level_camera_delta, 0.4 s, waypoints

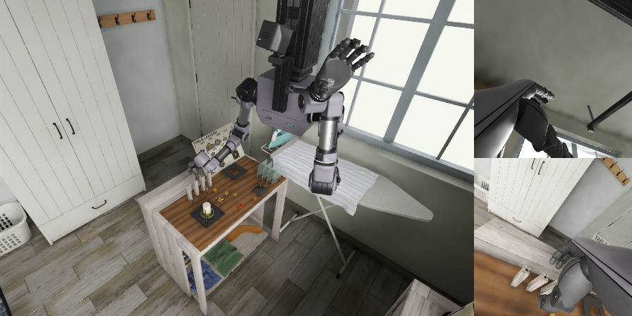R -268 1095 1248, 0 100 0, -55 0 83, 60, tips 15 9 124, 24 84 125, 5 84 125, -11 40 66, -27 37 59. L 223 196 578, -16 -25 -95, -36 92 -18, 96, tips 15 12 123, 26 -105 124, 5 -106 125, -16 -106 122, -40 -102 103. Base. Camera 1322, 0 61 79, 100 0 0

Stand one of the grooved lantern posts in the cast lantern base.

R500500499500500500501t500499500i500500500m500500500r500500500l500500500 L500500500500500500500 B470457531
